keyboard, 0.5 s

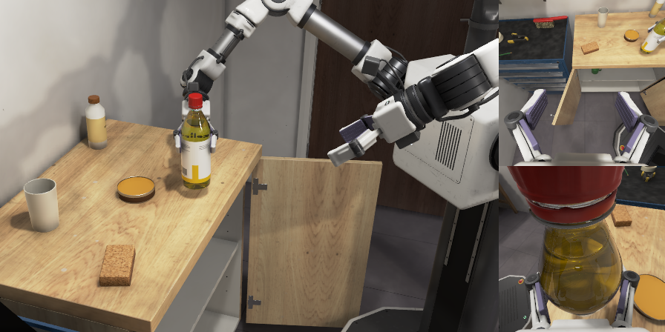R -110 726 1368, 5 44 -90, -100 1 -5, 72. L 160 478 913, -76 63 18, 30 9 95, 96. Camera 1745, 2 49 87, 100 -3 0

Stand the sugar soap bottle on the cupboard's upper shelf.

R> r1 s1 x6
